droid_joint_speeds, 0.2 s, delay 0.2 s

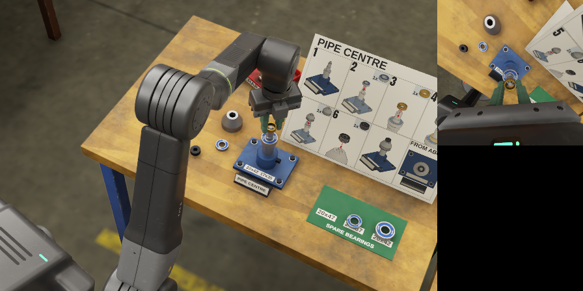R joints 0 32 77 0 71 -42, 571 -64 166, 0 0 -100, 67 -74 0, 25. Torso joints 425. Base. Camera -270 -323 1266, 54 25 -81, 44 -90 1

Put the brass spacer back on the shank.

[0.00, 0.07, 0.08, 0.00, -0.15, 0.00, 1.00, 0.000, 0.000, 0.000, 0.00]
